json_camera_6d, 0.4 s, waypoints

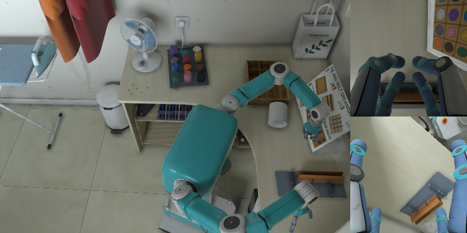R 479 395 1312, 6 58 81, 23 -80 55, 126, tips 0 -73 123, 72 0 123, 0 72 123, -72 0 123. L 709 101 1700, 7 58 81, 75 -57 34, 19, tips 0 16 123, 16 0 123, 0 -16 123, -17 0 123. Base. Camera 1621, -7 -58 -81
{"right": {"position": [0.479, 0.395, 1.312], "rotation": [-0.972, -0.149, 0.184, 0.228, -0.800, 0.555], "gripper": 0.126, "thumb": [0.000, -0.073, 0.123], "index": [0.072, 0.000, 0.123], "middle": [0.000, 0.072, 0.123], "ring": [-0.072, 0.000, 0.123]}, "left": {"position": [0.709, 0.101, 1.700], "rotation": [-0.661, -0.582, 0.473, 0.747, -0.570, 0.342], "gripper": 0.019, "thumb": [0.000, 0.016, 0.123], "index": [0.016, 0.000, 0.123], "middle": [0.000, -0.016, 0.123], "ring": [-0.017, 0.000, 0.123]}, "base": [0.000, 0.000, 0.000]}

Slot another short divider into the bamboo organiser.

{"right": {"position": [0.479, 0.395, 1.312], "rotation": [-0.972, -0.150, 0.184, 0.228, -0.800, 0.555], "gripper": 0.126, "thumb": [0.000, -0.073, 0.123], "index": [0.072, 0.000, 0.123], "middle": [0.000, 0.072, 0.123], "ring": [-0.072, 0.000, 0.123]}, "left": {"position": [0.742, 0.224, 1.615], "rotation": [-0.674, -0.571, 0.469, 0.735, -0.584, 0.345], "gripper": 0.019, "thumb": [0.000, 0.016, 0.123], "index": [0.016, 0.000, 0.123], "middle": [0.000, -0.016, 0.123], "ring": [-0.016, 0.000, 0.124]}, "base": [0.000, 0.000, 0.000]}
